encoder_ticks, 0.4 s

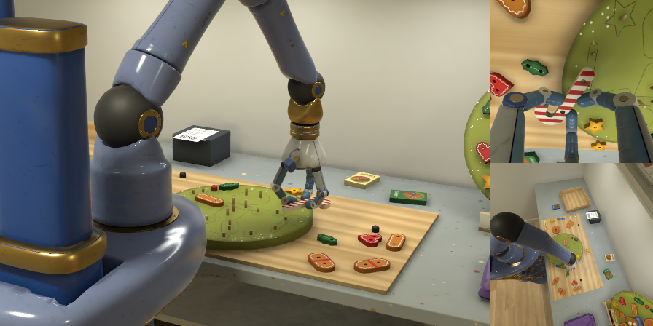R joints 16 36 -6 113 7 31 -91, 459 -156 64, 1 0 -100, 45 89 0, 21, tips 0 -20 133, 15 9 132, -15 9 132. Torso joints 540. Base. Camera -1008 -715 650, 86 41 -30, 43 -90 2
2235,2456,1979,3332,2130,2401,1013,21,0,-20,133,15,9,132,-15,9,132,540,0,0,2048

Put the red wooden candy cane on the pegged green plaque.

2266,2431,2058,3422,2045,2335,824,18,0,-19,132,14,7,131,-15,8,131,540,0,0,2048
